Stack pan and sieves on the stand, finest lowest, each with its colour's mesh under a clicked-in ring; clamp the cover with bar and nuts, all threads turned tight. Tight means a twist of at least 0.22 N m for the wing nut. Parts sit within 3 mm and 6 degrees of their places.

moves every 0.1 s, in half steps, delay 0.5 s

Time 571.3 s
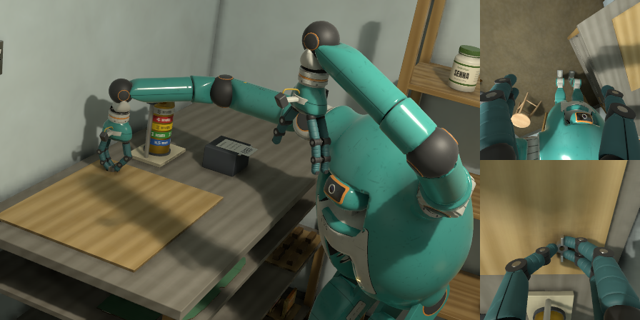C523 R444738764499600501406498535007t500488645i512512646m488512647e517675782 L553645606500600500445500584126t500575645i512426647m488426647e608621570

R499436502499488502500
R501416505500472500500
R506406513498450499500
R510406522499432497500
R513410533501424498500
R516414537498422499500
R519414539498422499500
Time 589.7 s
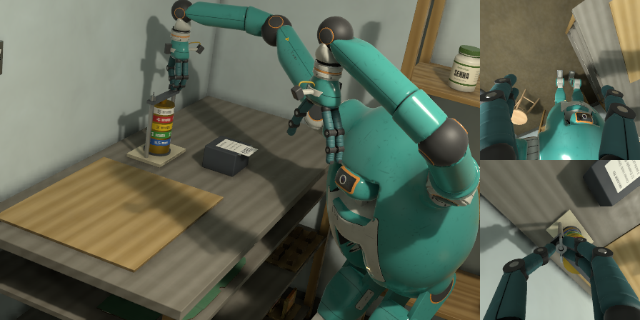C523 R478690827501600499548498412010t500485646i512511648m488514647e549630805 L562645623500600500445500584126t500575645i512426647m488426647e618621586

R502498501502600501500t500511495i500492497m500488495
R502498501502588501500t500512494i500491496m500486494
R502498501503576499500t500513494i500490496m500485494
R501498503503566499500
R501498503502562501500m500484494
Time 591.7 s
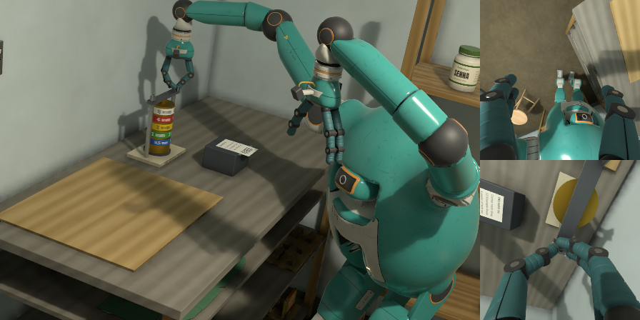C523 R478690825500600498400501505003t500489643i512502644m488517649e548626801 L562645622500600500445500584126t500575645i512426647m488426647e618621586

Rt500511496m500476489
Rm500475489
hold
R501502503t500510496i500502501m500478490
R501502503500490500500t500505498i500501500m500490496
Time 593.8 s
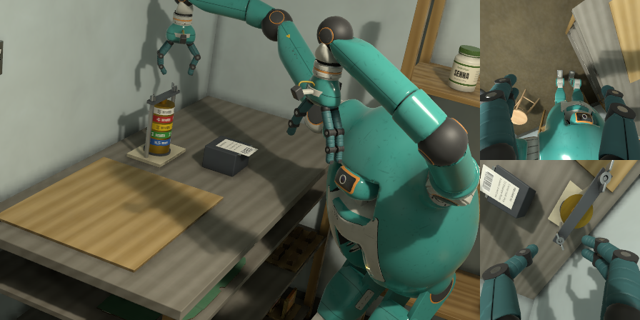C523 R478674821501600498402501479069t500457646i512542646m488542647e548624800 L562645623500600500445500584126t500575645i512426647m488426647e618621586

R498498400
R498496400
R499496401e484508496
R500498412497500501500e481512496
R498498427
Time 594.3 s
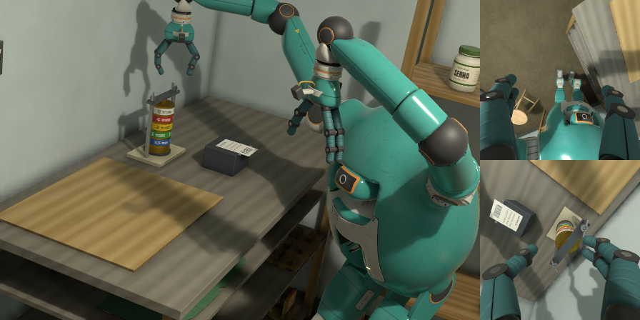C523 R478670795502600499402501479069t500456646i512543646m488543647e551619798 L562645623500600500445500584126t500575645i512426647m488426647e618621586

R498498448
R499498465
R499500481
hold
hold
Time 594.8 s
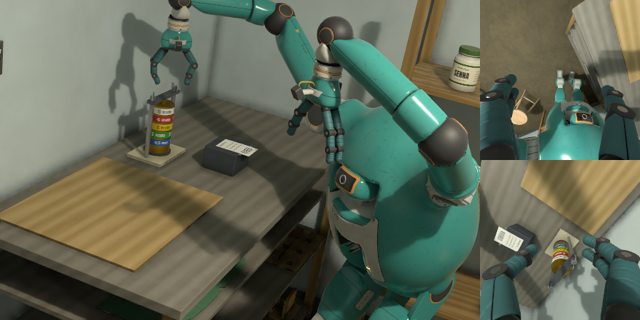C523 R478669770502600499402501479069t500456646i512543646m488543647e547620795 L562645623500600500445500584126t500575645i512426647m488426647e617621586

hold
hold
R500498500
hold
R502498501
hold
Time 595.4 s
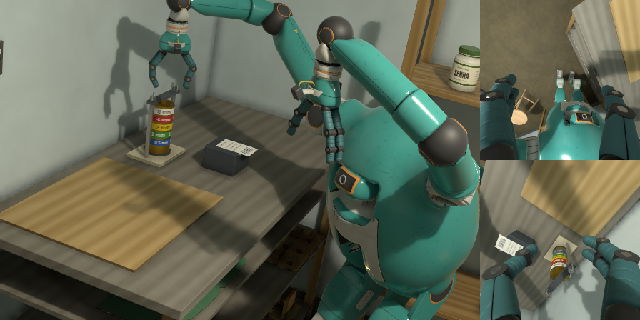C523 R478669765502600498402501479069t500456646i512543646m488543647e546619794 L562645623500600500445500584126t500575645i512426647m488426647e617621586

R500500500
hold
hold
hold
hold
hold
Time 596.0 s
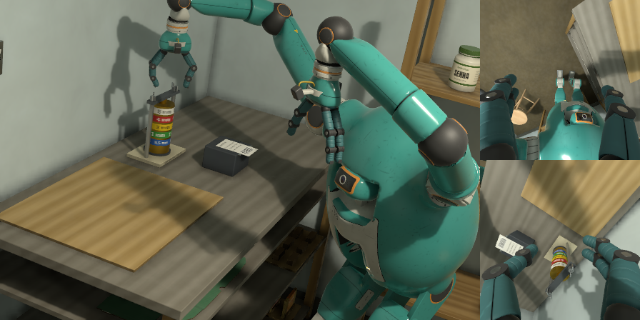C523 R478669765502600498402501479069t500456646i512543646m488543647e546619794 L562645623500600500445500584126t500575645i512426647m488426647e618621586

hold
hold
hold
hold
hold
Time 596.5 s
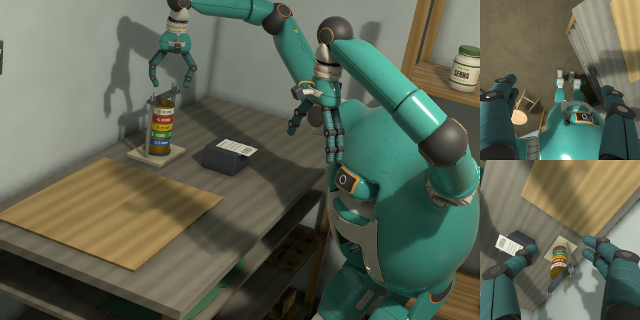C523 R478669765502600498402501479069t500456646i512543646m488543647e546619794 L562645623500600500445500584126t500575645i512426647m488426647e618621586

hold
hold
hold
hold
hold
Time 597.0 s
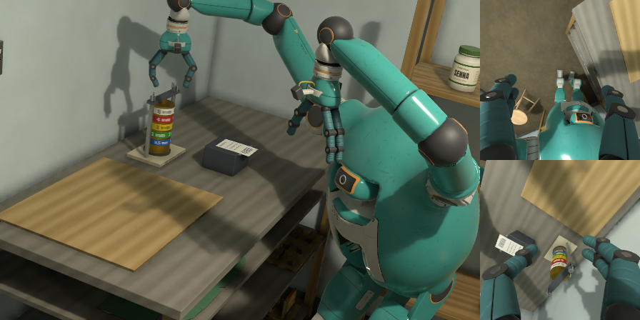C523 R478669765502600498402501479069t500456646i512543646m488543647e546619794 L562645623500600500445500584126t500575645i512426647m488426647e618621586

done
